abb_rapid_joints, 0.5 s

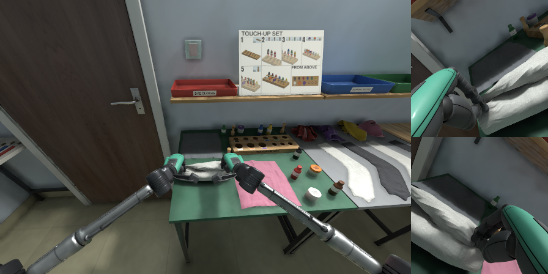R joints 34 35 -47 106 1 -51 54, 577 -85 814, 37 13 -92, 91 11 39, 0, tips 14 51 119, 22 53 125, 4 57 126, -12 50 119, -28 51 109. L joints 32 35 -47 108 -3 -55 60, 572 101 814, 39 -11 -92, -92 3 -39, 0, tips 11 -50 117, 20 -38 121, 5 -63 123, -12 -47 121, -28 -88 110. Torso joints 231. Base. Head 0 28. Camera 153 0 1298, 81 0 -59, 0 -100 0
T_ROB_R: MoveAbsJ [33.9,34.8,-47.4,106.4,1.1,-51.4,54.5], vmax, fine, tool0;
T_ROB_R: g_MoveTo 0.0;
T_ROB_R: Set_thumb [13.9,51.2,119.1];
T_ROB_R: Set_index [22.0,52.9,124.6];
T_ROB_R: Set_middle [3.8,57.0,125.9];
T_ROB_R: Set_ring [-12.3,50.3,119.3];
T_ROB_R: Set_little [-28.0,51.4,109.5];
T_ROB_L: MoveAbsJ [32.0,35.3,-46.5,108.4,-3.4,-55.2,59.7], vmax, fine, tool0;
T_ROB_L: g_MoveTo 0.0;
T_ROB_L: Set_thumb [11.0,-49.6,117.0];
T_ROB_L: Set_index [19.9,-38.4,120.8];
T_ROB_L: Set_middle [4.7,-62.6,122.6];
T_ROB_L: Set_ring [-12.3,-47.0,121.3];
T_ROB_L: Set_little [-27.8,-88.3,109.5];
Set_torso [231.4];
Set_base [0.0,0.0,0.0];
Set_head [0.1,28.1];

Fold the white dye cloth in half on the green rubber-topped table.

T_ROB_R: MoveAbsJ [21.3,36.4,-45.0,111.8,-18.6,-44.4,64.4], vmax, fine, tool0;
T_ROB_R: Set_thumb [20.3,75.8,103.3];
T_ROB_R: Set_index [19.2,33.3,114.5];
T_ROB_R: Set_middle [4.5,44.0,119.1];
T_ROB_R: Set_ring [-12.2,50.9,119.9];
T_ROB_L: MoveAbsJ [21.3,37.6,-46.7,113.5,-22.9,-49.9,70.8], vmax, fine, tool0;
T_ROB_L: g_MoveTo 0.5;
T_ROB_L: Set_thumb [18.8,-65.4,107.4];
T_ROB_L: Set_index [17.8,-25.6,113.0];
T_ROB_L: Set_middle [4.8,-60.8,121.8];
T_ROB_L: Set_ring [-12.3,-46.7,121.1];
T_ROB_L: Set_little [-27.1,-89.2,109.6];
Set_base [0.0,-0.2,0.0];
